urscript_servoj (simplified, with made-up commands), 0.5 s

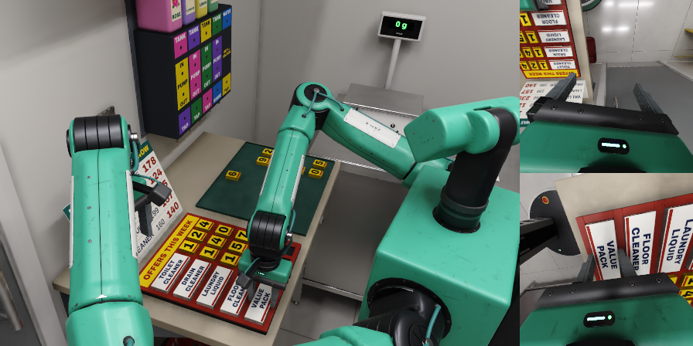R joints 108 0 -106 112 -79 69 5, 374 108 932, 0 0 -100, 98 21 0, 43. L joints 128 58 -99 99 -66 110 -137, 520 360 1211, 0 0 -100, 0 100 0, 110. Torso joints 594. Camera 65 701 1730, 41 -72 -56, -85 -52 5
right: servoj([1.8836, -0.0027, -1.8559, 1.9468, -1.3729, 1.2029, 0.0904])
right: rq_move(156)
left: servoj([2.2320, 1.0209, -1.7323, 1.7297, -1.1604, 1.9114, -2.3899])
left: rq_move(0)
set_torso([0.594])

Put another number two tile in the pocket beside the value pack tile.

right: servoj([1.8820, 0.0007, -1.8585, 1.9540, -1.3828, 1.1942, 0.0966])
right: rq_move(121)
